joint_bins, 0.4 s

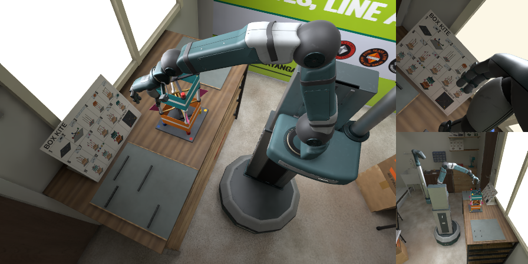R joints 81 15 101 24 2, 168 -572 393, 2 -4 -100, 13 -99 4, 60, tips 15 10 124, 24 84 125, 6 84 126. Torso joints 698. Base. Camera 547 -184 1076, -43 -22 -88, -40 92 -3

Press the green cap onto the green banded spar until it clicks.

95 125 128 131 128 159 128 128 128 128 128 128 128 128 128 128 128 128 128
